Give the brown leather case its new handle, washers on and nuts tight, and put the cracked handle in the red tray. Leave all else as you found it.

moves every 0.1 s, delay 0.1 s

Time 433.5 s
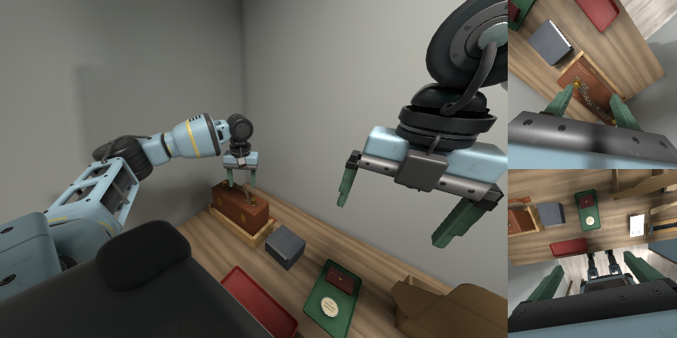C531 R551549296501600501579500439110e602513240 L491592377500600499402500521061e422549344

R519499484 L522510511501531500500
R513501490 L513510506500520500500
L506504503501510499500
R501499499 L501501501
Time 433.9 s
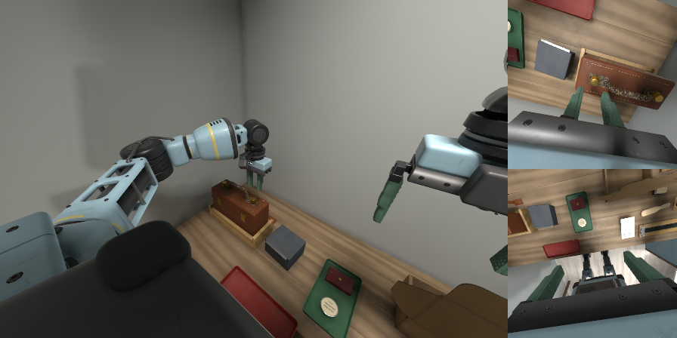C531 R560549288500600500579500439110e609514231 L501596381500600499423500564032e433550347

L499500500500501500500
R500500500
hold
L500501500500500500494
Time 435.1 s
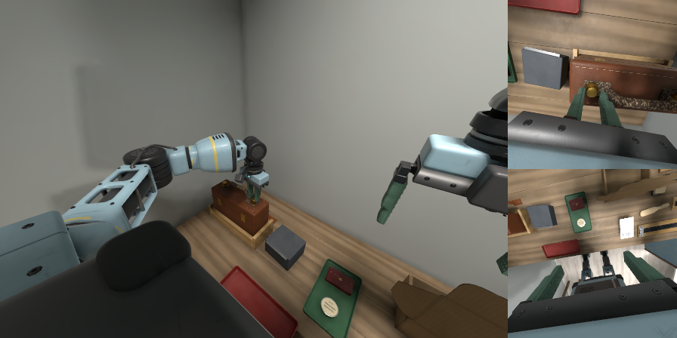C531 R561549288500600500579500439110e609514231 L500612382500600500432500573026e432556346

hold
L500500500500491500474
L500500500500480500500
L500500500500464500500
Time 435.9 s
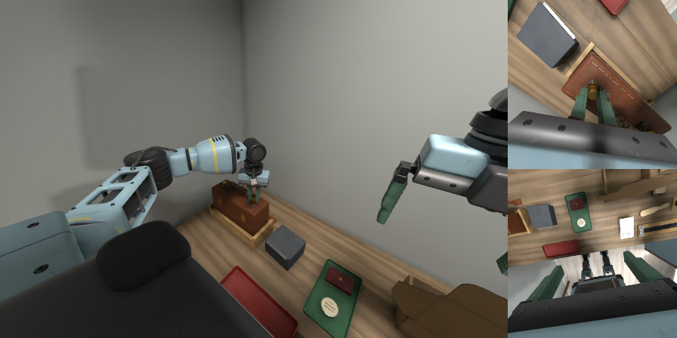C531 R561549288500600500579500439110e609514231 L500612382500600500400500500019e431556346

L502500500500443500500
L502500500499443500500e501499500
L502500500499444500500
L502500500500444500500
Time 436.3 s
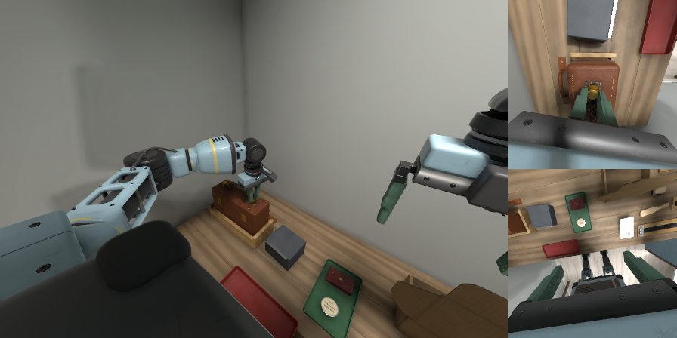C531 R561549288500600500579500439110e609514231 L500612383500600500435500424019e432557346

L502500500500443500500
L503500501500443500500e502499501
L503500501500443500500
L503500501500443499500
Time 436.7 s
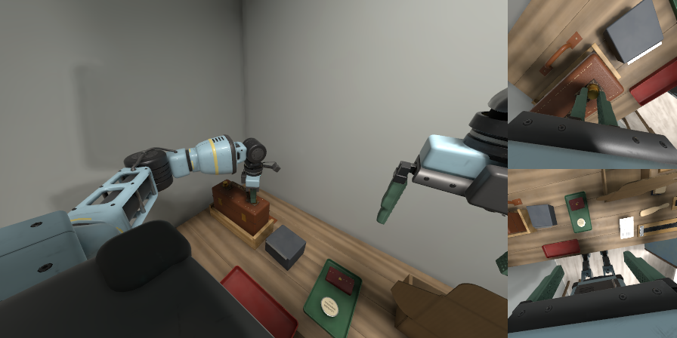C531 R561549288500600500579500439110e609514231 L500612382499600500503500400019e432557347

L502500502500443499500
L502500502500444499500e500499500
L501501502500444500500
L501501502501443500500
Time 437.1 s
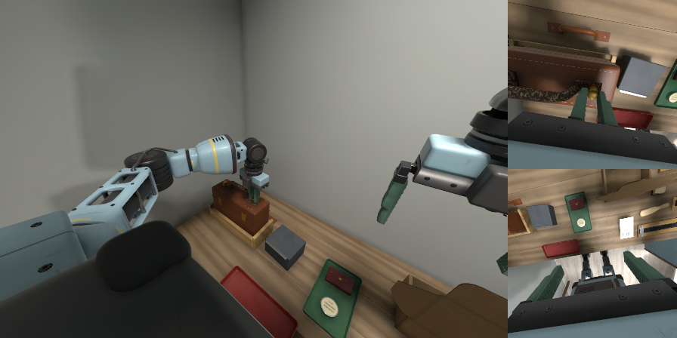C531 R561549288500600500579500439110e609514231 L500612382500600500584500445019e432557347

L500501503501442499500
L500501503500443499500e499500500
L499500503500443500500
L499500503501443500500
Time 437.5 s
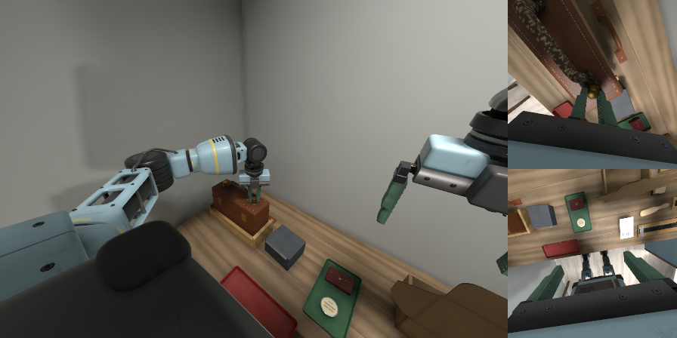C531 R561549288500600500579500439110e609514231 L500612382500600499596500527019e432558347

L499500503501443500500
L498500503500443500500e500499500
L498500503500443500500
L498500503500444501500
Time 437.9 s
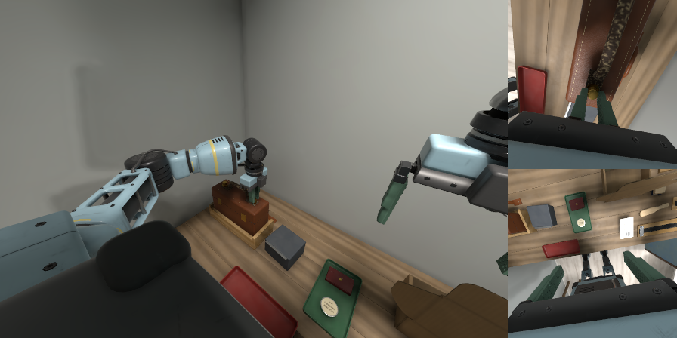C531 R561549288500600500579500439110e609514231 L500612382501600500543500590019e431558346

L499500502500462501500
L499500501500484500500
L499500501500497500500
hold
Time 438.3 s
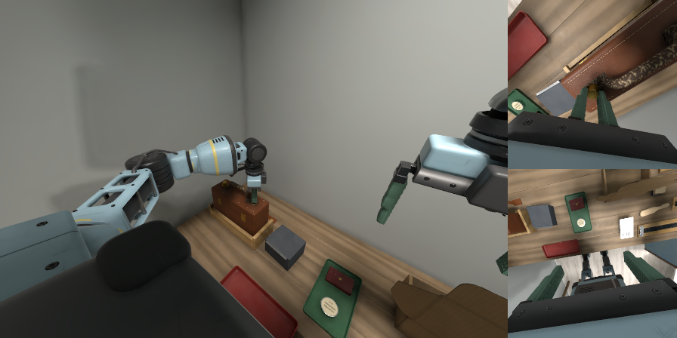C531 R561549288500600500579500439110e609514231 L500612382500600500499500600019e432559346

L499500501500501500510
L499500501500507500507
L499500500500517500500
L499500500500532501500e500497500
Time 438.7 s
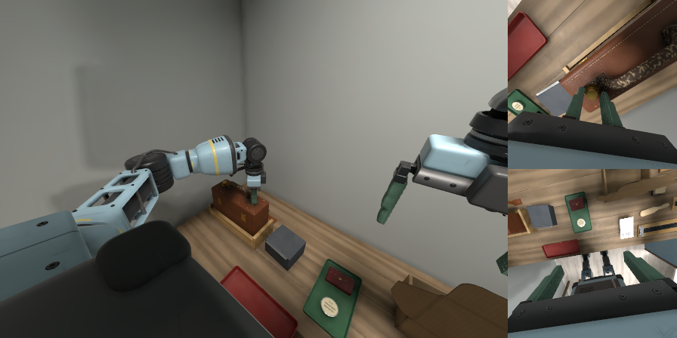C531 R561549288500600500579500439110e609514231 L500612382501600500503500600027e432559346

L500500500500547500500
L501499500500555500500
L500500500500557500500
L500500500500557500500e500497500
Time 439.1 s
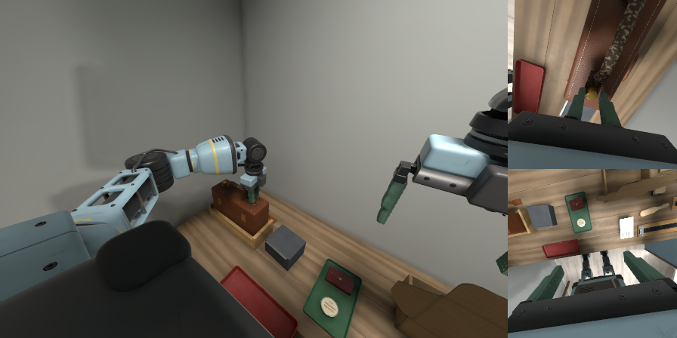C531 R561549288500600500579500439110e609514231 L500612382500600500570500572026e432559346

L500500500501557500500
L500500500501556500500
L500501500500556500500
L500500500500557500500e500497501
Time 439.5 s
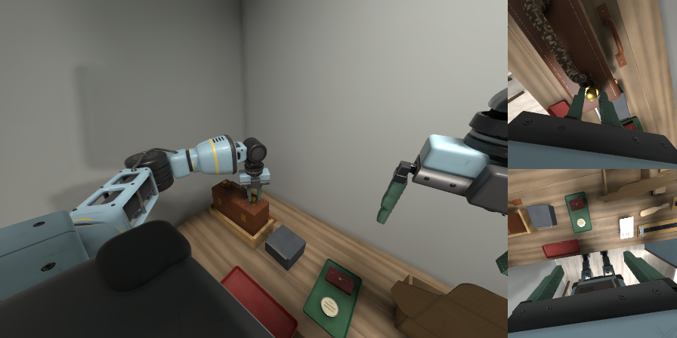C531 R561549288500600500579500439110e609514231 L500612383500600500600500495026e432558346

R500500500 L500500500500557500500
L500500500500557500500
L500499500500557500500
L500500500500557500500e500497500
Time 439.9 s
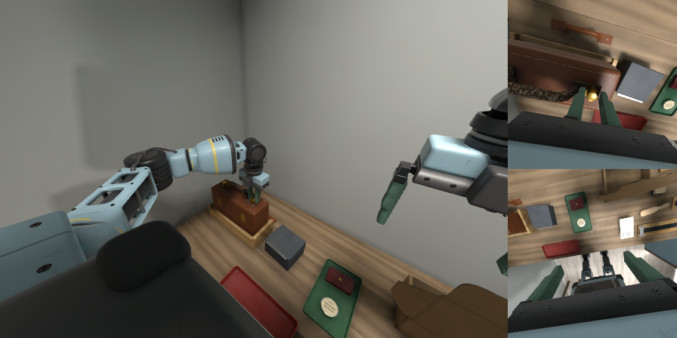C531 R561549288500600500579500439110e609514231 L500612382500600500569500428026e431557346

L500500500500557500500
L500500500501557500500
L500500500501557500500
L500500500500556500500e500497500
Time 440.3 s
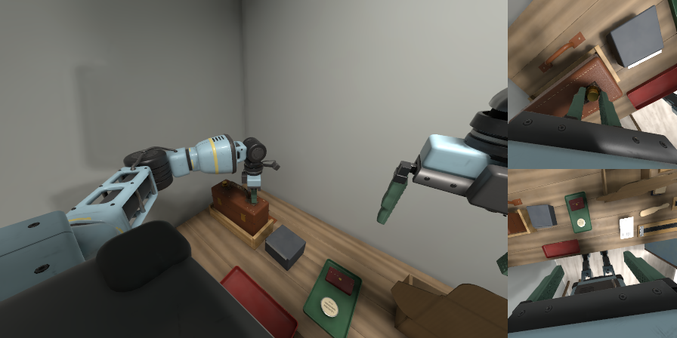C531 R561549288500600500579500439110e609514231 L500612382500600500491500400026e431557346

L500500500500556500500
L500500500500557500500
L500501500500557500500
L500500500501557500500
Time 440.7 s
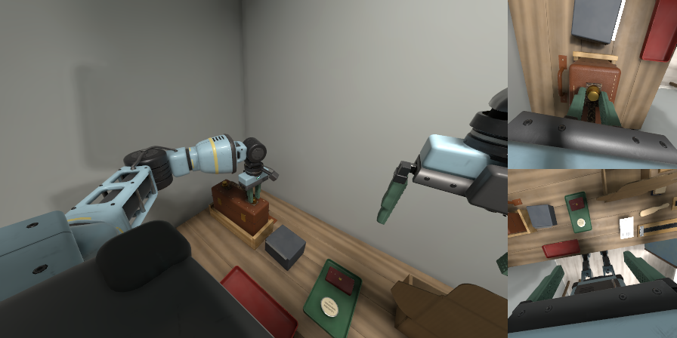C531 R561549288500600500579500439110e609514231 L500612382500600500419500441026e432556346

L500500500501557500500e499496500
L500500500500557500500
L500499500500556500500
L500500500500556500500
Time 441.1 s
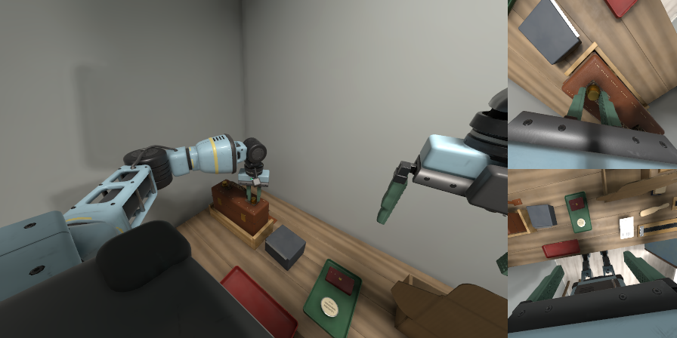C531 R561549288500600500579500439110e609514231 L500612382500600500406500533026e432556347

L500500500500542500500
L500500500500519500500
hold
hold
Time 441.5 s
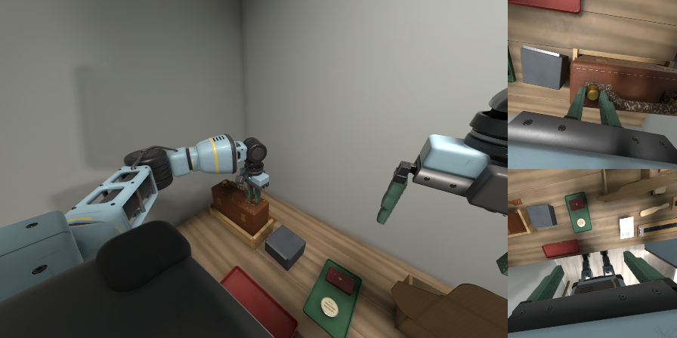C531 R561549288500600500579500439110e609514231 L500612382500600500432500573026e432556346

L499500500500491500474
L499500500500480500500e498497500
L500500500500464499500
L500500499500451500500
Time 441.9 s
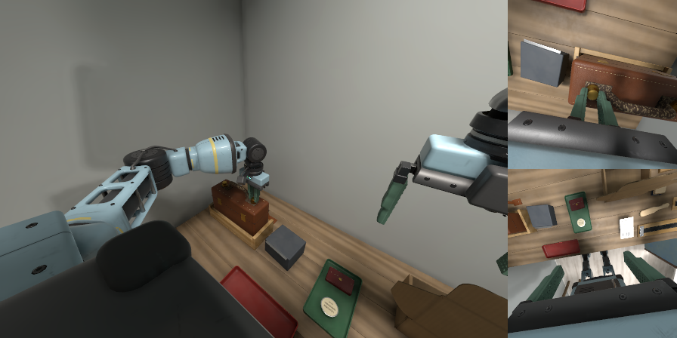C531 R561549288500600500579500439110e609514231 L500612382500600500422500563019e431556346

L500500499499445500500
L500500499499443500500e500499500
L501500499500443500500
L501500499500443500500
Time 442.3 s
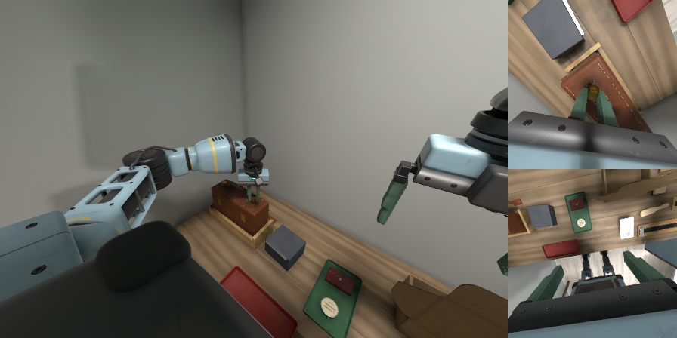C531 R561549288500600500579500439110e609514231 L499612382500600500402500478019e431556346

L501500499499444500500
L501500499499444500500e501500500
L502501500500443500500
L502501500500443500500
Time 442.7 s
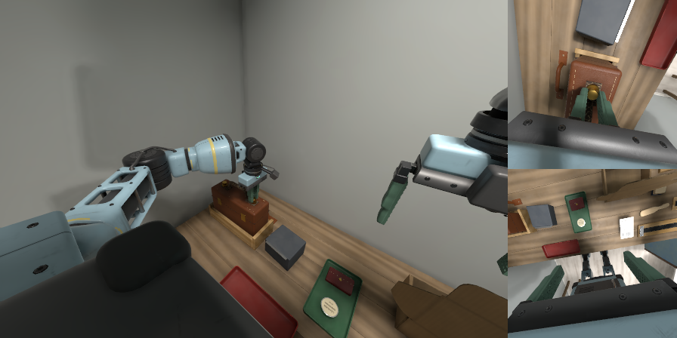C531 R561549288501600500579500439110e609514231 L499612382500600500452500412019e431556346

L502501500500444499500e501500500
L502501500500443499500
L502501501500443499500
L502501501500444499500
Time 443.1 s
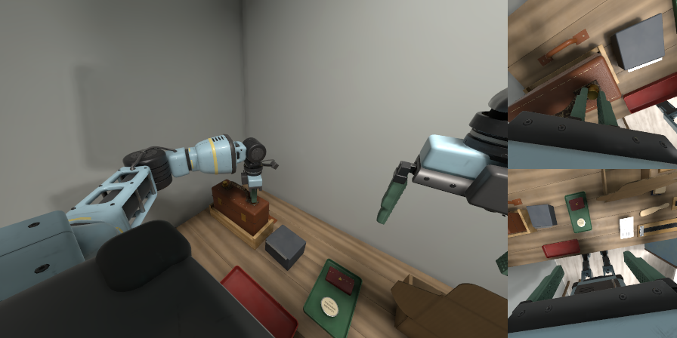C531 R561549288500600500579500439110e609514231 L500612382500600500535500406019e431557346

L502501501500443499500e501500501
L502501502499443499500
L502501502499443499500
L502501502500443500500
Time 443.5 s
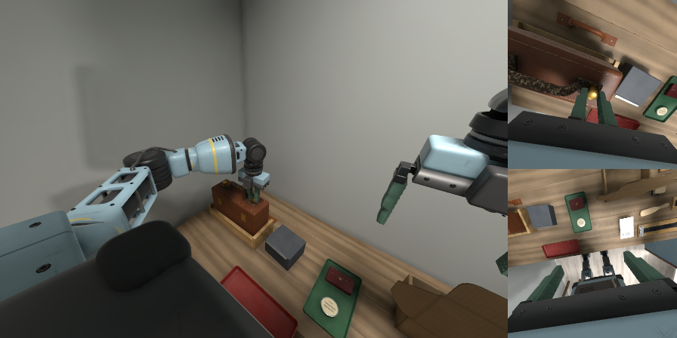C531 R561549288500600500579500439110e609514231 L500612382500600500589500455019e431557347

L501501502500443500500e500499500
L501501502500443500500
L501501502501443500500
L500501502501443500500
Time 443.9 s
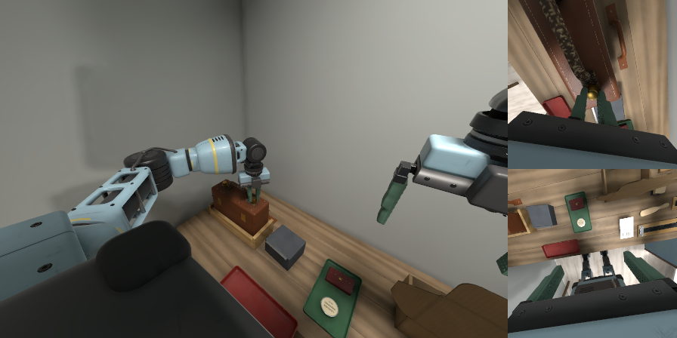C531 R561549288500600500579500439110e609514231 L500612382500600499593500537019e431557346

L500501502500443500500e500500500
L500501502500443500500
L500501501500445500500
L500501501500463500500
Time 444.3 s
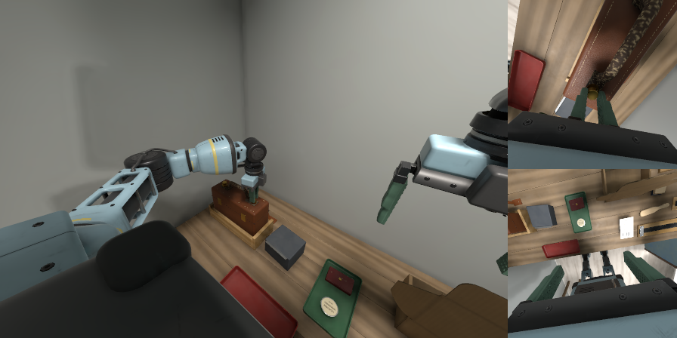C531 R561549288500600500579500439110e609514231 L500612382500600500522500597019e431558346

L499501501500485500500
hold
hold
L499501501500509500510
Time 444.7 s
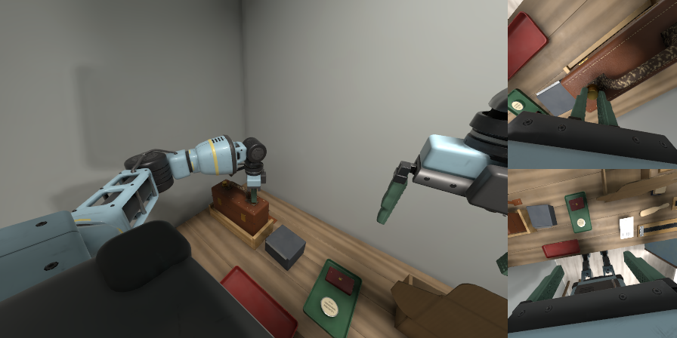C531 R561549288500600500579500439110e609514231 L500612382500600500499500600019e431559346

L499501501500520500507
L500501500500536500500e500497500
L501500500500549500500
L501499500500555500500
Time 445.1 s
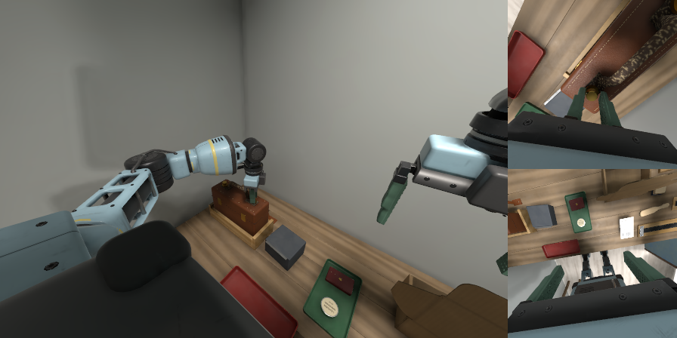C531 R561549288500600500579500439110e609514231 L500612382500600500529500596026e431558346

L500500499500556500500
L500500500500557499500e499497500
L500500501500557499500
L500500500501556500500
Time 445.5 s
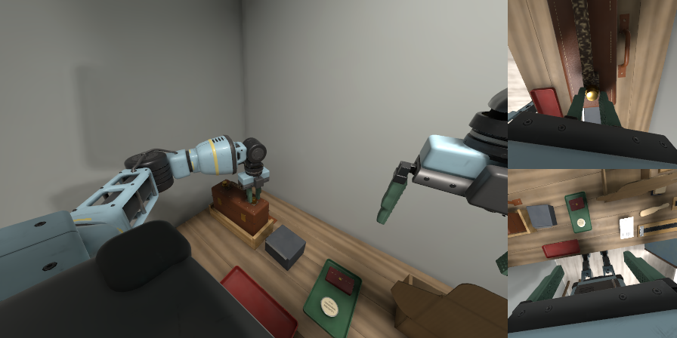C531 R561549288500600500579500439110e609514231 L500612382500600500591500542026e431558346

L500501499501557500500
L500500500500557500500e500497501
L500500500500557500500
L500500500500557500500
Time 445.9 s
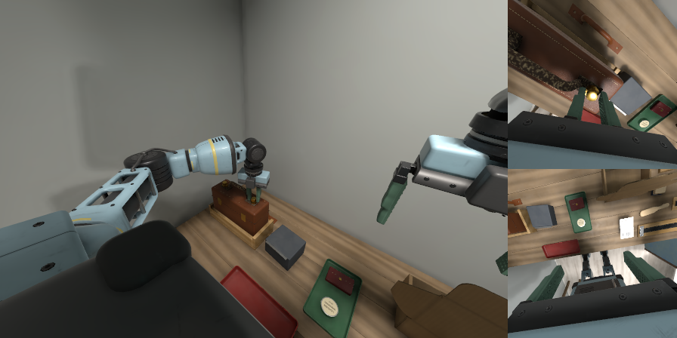C531 R561549288500600500579500439110e609514231 L500612382500600500586500450026e431557346

L500499500501556500500
L500500500501557500500
L500500500500557500500e500497500
L500500500500557500500
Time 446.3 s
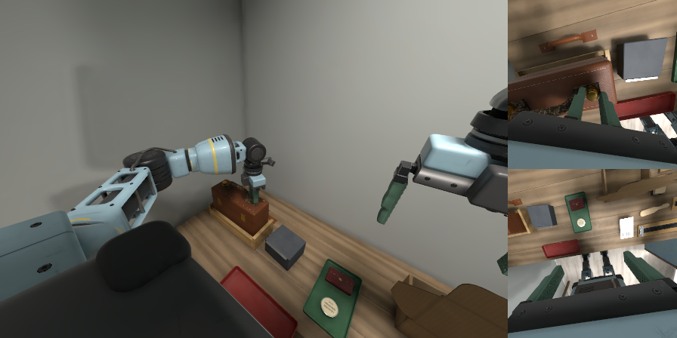C531 R561549288500600500579500439110e609514231 L500612382500600500529500404026e431557346

L500500500501557500500
L500501500501556500500
L500500501500556500500e501497500
L500500500500556500500
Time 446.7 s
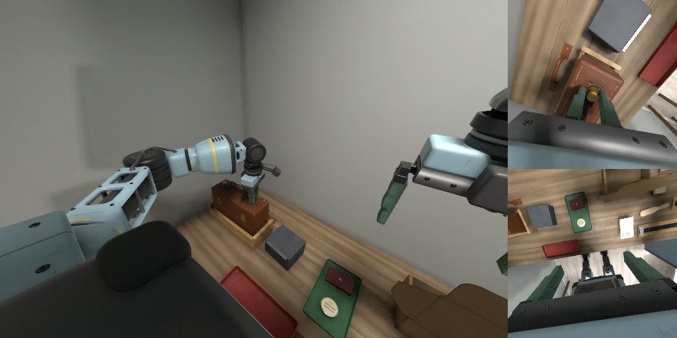C531 R561549288500600500579500439110e609514231 L500612382500600500438500421026e431556346

L500500500501557500500
L500501500501557500500
L500500500500557500500e500497500
L500500500500557500500
